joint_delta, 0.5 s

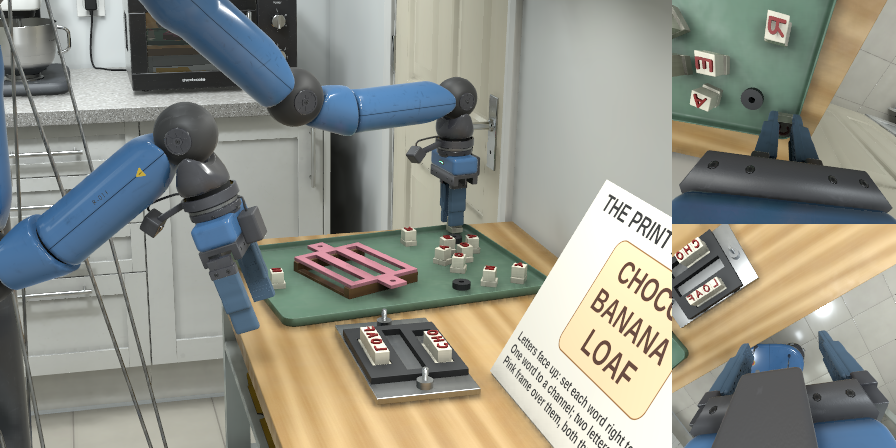R joints -10 -8 138 0 -110 0, 405 -158 149, 34 6 -94, 17 -99 0, 94. L joints 44 40 52 0 -91 -5, 500 614 37, 0 0 -100, -62 78 0, 19. Torso joints 742. Base. Camera 866 -1338 661, -28 91 -31, 96 29 0

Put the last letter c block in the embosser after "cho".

R501500500500500500500 L477467630498402472481 B500500500
